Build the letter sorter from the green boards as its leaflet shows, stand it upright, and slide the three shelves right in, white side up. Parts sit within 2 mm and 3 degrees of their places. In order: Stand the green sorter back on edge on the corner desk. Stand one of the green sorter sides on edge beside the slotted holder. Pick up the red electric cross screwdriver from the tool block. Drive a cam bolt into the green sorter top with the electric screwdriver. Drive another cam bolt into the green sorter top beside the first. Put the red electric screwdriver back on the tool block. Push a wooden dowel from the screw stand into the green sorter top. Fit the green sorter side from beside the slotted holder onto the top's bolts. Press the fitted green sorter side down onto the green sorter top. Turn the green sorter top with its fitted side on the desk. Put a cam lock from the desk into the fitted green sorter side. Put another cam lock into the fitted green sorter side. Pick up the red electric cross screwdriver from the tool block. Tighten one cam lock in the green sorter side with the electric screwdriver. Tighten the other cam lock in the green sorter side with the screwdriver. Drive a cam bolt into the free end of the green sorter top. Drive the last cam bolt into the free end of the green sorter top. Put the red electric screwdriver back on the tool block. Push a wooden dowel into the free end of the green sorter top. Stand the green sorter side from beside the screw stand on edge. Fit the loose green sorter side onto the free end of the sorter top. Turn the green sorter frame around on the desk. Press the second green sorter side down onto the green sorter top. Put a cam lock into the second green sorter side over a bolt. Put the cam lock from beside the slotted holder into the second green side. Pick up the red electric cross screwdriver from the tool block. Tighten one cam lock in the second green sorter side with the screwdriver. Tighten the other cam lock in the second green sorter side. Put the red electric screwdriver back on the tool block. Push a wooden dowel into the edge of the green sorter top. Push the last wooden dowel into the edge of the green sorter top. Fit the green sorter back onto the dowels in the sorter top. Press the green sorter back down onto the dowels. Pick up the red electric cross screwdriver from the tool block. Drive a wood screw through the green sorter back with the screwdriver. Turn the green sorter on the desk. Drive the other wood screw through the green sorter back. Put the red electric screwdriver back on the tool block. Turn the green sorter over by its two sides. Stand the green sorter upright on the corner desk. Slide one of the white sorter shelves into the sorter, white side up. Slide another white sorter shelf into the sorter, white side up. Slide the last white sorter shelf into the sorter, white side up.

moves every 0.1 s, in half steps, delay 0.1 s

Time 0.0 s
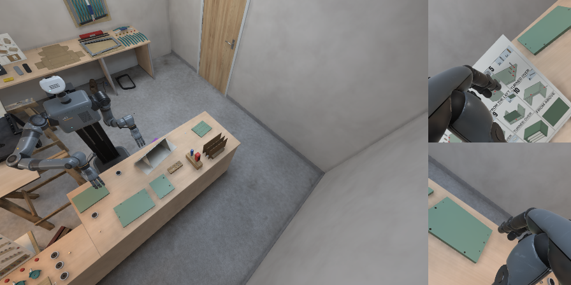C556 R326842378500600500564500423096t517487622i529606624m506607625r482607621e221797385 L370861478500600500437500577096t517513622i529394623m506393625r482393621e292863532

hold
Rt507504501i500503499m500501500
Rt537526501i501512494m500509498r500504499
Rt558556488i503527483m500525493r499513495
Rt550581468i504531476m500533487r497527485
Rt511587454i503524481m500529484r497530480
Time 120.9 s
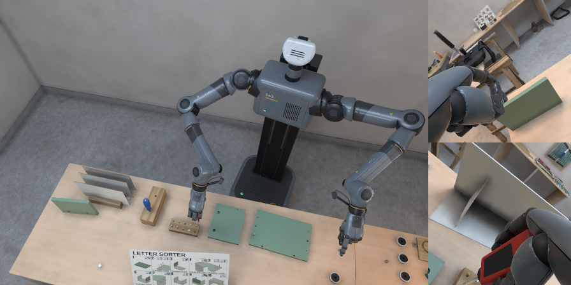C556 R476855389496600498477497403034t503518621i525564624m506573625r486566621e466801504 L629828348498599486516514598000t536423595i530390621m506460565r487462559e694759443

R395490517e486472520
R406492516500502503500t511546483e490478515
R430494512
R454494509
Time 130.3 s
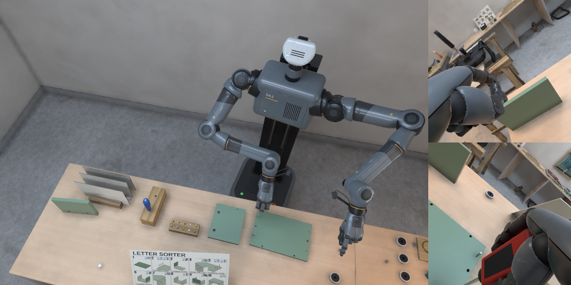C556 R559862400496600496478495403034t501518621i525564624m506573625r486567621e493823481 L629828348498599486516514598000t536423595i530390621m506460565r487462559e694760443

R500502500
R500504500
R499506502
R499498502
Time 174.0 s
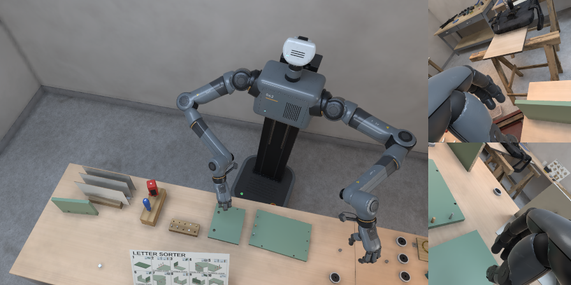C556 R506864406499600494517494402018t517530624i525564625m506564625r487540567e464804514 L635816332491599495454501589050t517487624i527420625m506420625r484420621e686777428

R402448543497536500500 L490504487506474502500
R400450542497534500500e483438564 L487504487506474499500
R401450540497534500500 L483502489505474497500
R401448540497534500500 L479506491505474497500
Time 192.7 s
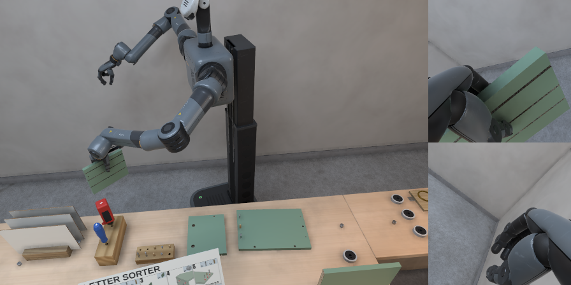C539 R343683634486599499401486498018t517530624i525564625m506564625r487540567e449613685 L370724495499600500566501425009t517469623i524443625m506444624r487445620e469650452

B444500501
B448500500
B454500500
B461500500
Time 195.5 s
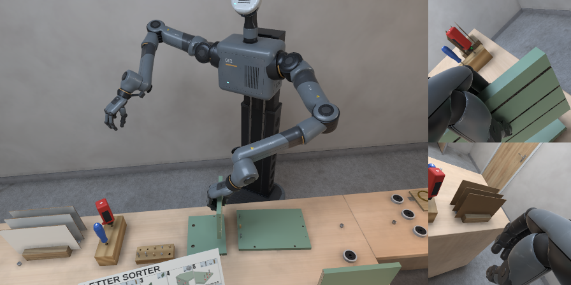C539 R383683513491599490430487430018t517530624i525564625m506564625r487540567e421614620 L499724433499600500600501493009t517469623i524443625m506444625r487444620e600650469

B500500520
R498500504 L497496502499502498500 B500500509
R499500506
hold
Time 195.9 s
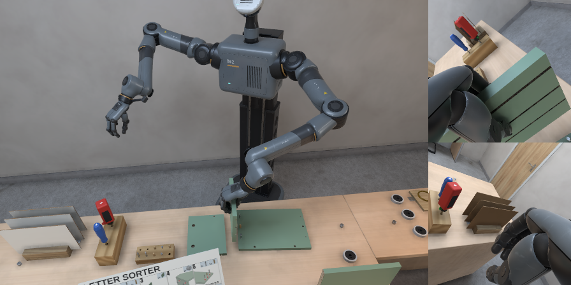C539 R387683505491599490434487426018t517530624i525564625m506564625r487540567e420614615 L507724431500600500600500497009t517469623i524443625m506444625r487444620e604649471

hold
hold
hold
L509498499
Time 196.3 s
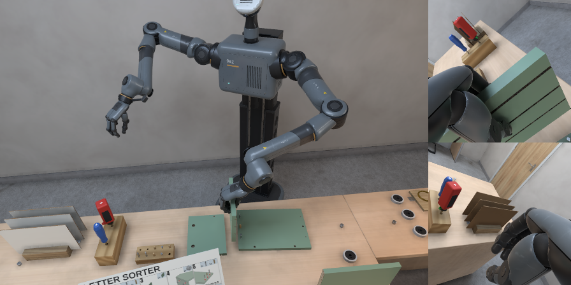C539 R387683506491599490434486426018t517530624i525564625m506564625r487540567e420613616 L507724431500600500600500497009t517469623i524443625m506444625r487444620e604649471

L515496497500498500500
L511496498
L504498499
hold
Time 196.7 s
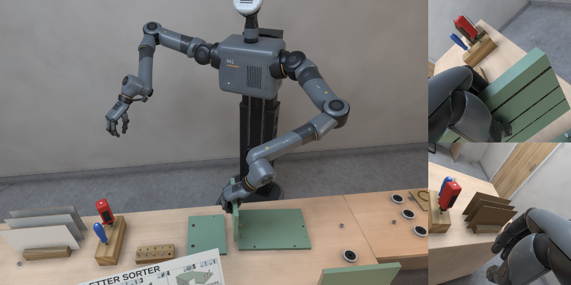C539 R387683506491599490434486426018t517530624i525564625m506564625r487540567e420613616 L509724430500600500600500498009t517469623i524443625m506444625r487444620e605649471

hold
L511506502500502500500
L521514503502504499500
L527520504502504496500
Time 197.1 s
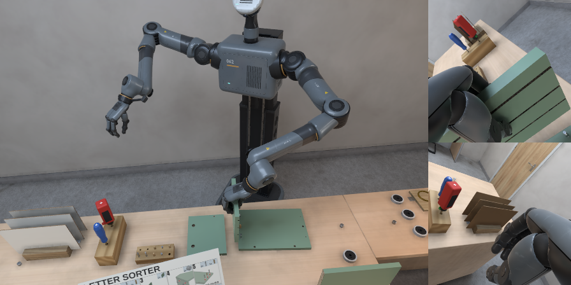C539 R387683506491599490434487426018t517530624i525564625m506564625r487540567e420613616 L510726430500600500600500497009t517469623i524443625m506444625r487444620e606649471

L526520502501506497500
L517518503501504497500
L507512503
L501506502
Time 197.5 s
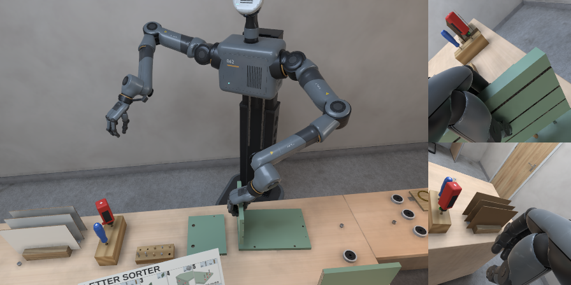C539 R387683506491599490434486426018t517530624i525564625m506564625r487540567e420613616 L515730431502600501600498494009t517469623i524443625m506444625r487444620e607651472

hold
hold
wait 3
L500502500
L500506500
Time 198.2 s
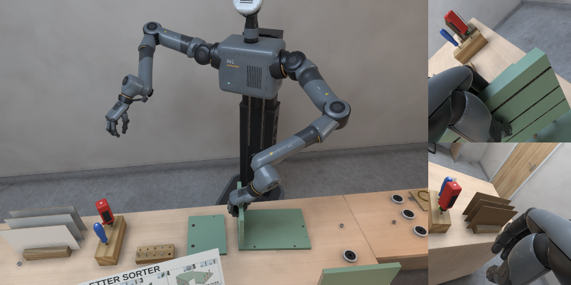C539 R387683506491599490434486426018t517530624i525564625m506564625r487540567e420613616 L515731431502600501600498494009t517469623i524443625m506444625r487444620e607651472

L501508502
L501508502
L499508503
L500508500
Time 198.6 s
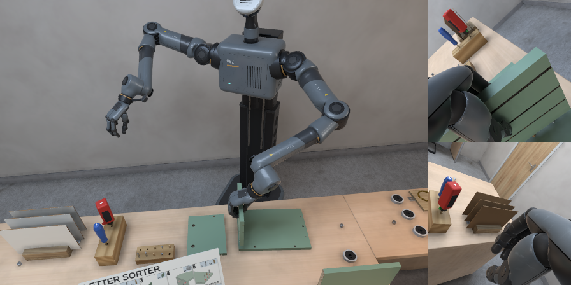C539 R387683506491599490434486426018t517530624i525564625m506564625r487540567e420613616 L515733431502600501600498494009t517469623i524443625m506444625r487444620e606652473

L500510500
L500510500
L501510502
L501514502
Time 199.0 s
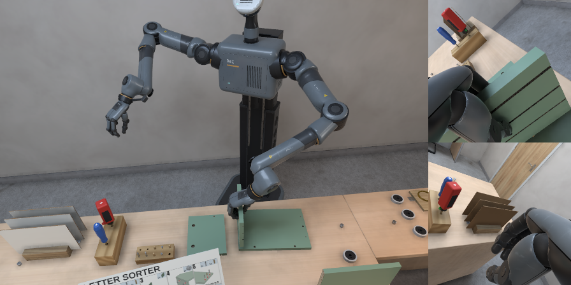C539 R387683506491599490434486426018t517530624i525564625m506564625r487540567e420613616 L514735431502600501600498494009t517469623i524444625m506444624r487444620e606653473

L503518501
L502496499
hold
L499496498
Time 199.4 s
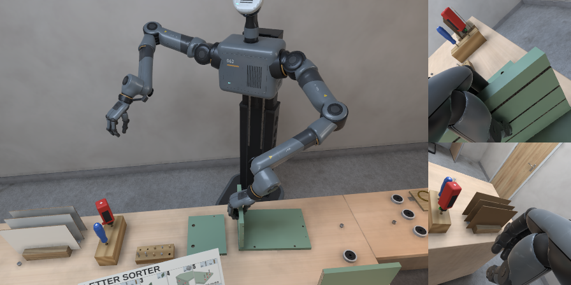C539 R387683506491599490434486426018t517530624i525564625m506564625r487540567e420613616 L515735431503600501600497494009t517469623i524444625m506444624r487444620e606653473

hold
hold
hold
L501498502
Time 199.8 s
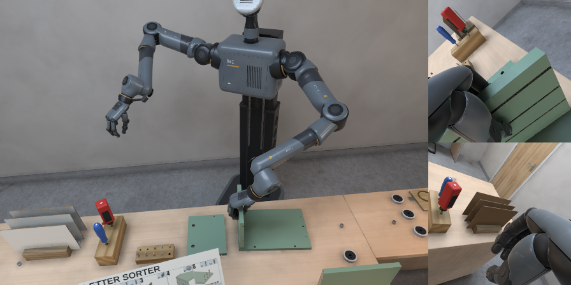C539 R387683506491599490434486426018t517530624i525564625m506564625r487540567e420613616 L515735431503600501600498494009t517469623i524444625m506444624r487444620e606653473

L501504502
L501510502
L501514502
L501520502
L501526502
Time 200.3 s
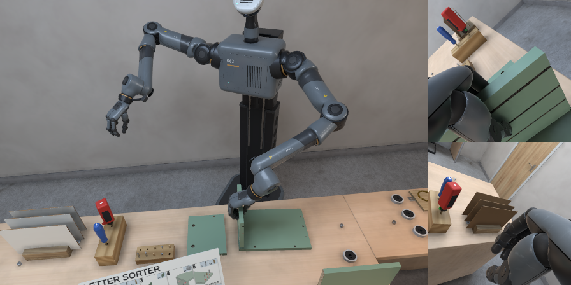C539 R387683506491599489434486426018t517530624i525564625m506564625r487540567e420613616 L514735431502600500600498494009t517469623i524444625m506444624r487444620e605654473

L503530501
L503532501
L503532501t507454474i498528485m500515493
L503534501
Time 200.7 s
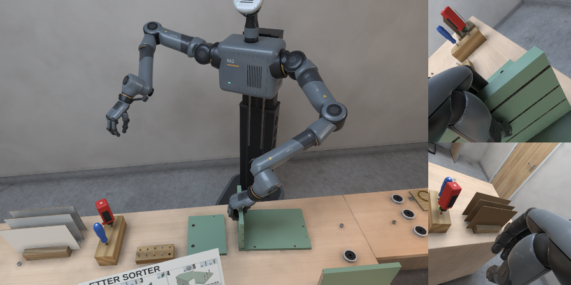C539 R387683507491599489434486426018t517530624i525564625m506564625r487540567e420613616 L514737431502600500600498494009t517470623i524444624m506444624r487445620e605655473

L503536501
L504536502
L504536502
hold
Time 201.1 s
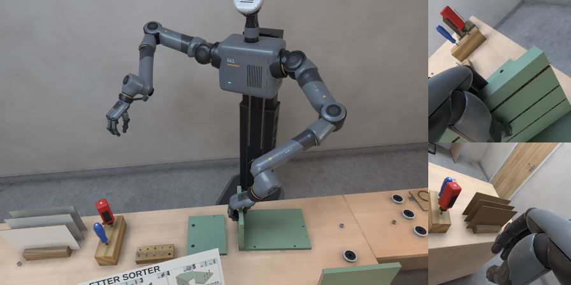C539 R387682507491599489434486426018t517530624i525564625m506564625r487540567e420613616 L514738431502600499600498494009t517470623i524444624m506445624r487445620e604656473

hold
L504538502
L503542501
L504544502
L504546502
L504548502
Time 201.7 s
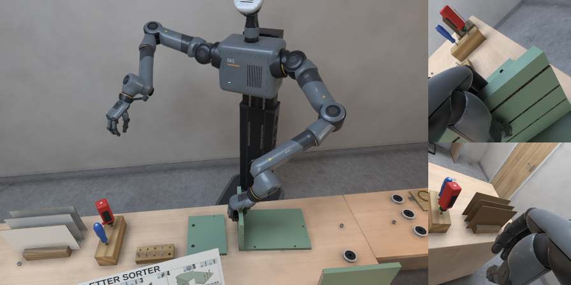C539 R387682507491599489434486426018t517530624i525564625m506564625r487540567e420613616 L514738431501600499600499494009t517470623i524445624m506445624r487445620e604656473

L504550502
hold
L504548502
hold
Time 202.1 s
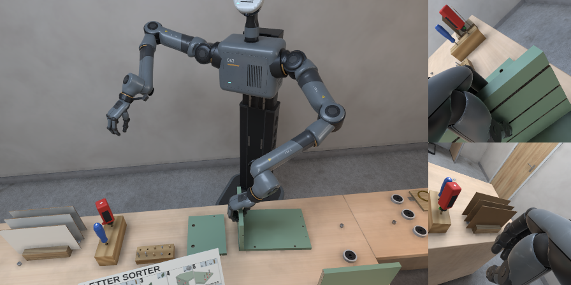C539 R387682507491599489434486426018t517530624i525564625m506564625r487540567e420613616 L514739431502600499600498494009t517470623i524445624m506445624r487445620e603657473

hold
L504550502
L504552502
L506552501
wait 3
Rt500495501i501506502m500502501r500500501
Rt500483502i502520503m500513502r500499513
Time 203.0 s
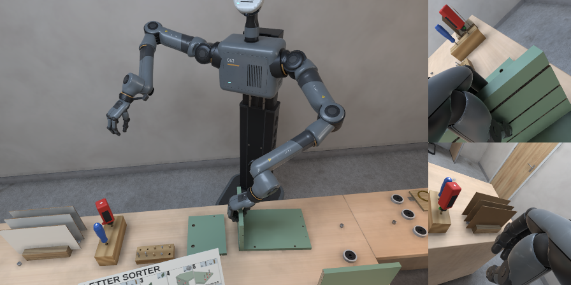C539 R387682507491599489434486426020t517529624i525566625m506564625r487540567e420613616 L514739431502600499600498494009t517470623i524445624m506445624r487445620e603657473

Rt500469500i503533500m500528502r500508537
Rt500465498i503533497m500533501r497544552
Rt500473496i502522496m500526499r495561540
Rt500486497m500517497r496551516
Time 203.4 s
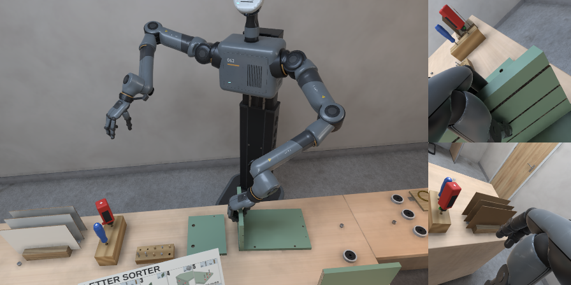C539 R387682507491599489434486426092t517492623i529603624m506598627r485577622e420613616 L514739431502600499600498494009t517470623i524445624m506445624r487445620e603657473

Rr498524500
Rr499513497
R498506487t500502501i500497501m500498500r500502498 Lt505463484i498521490m500510495r500503499
R513510479502496499500t500507501i499492501m500491500r501494499 L506544501t501486496i499507497m500504498r500501500
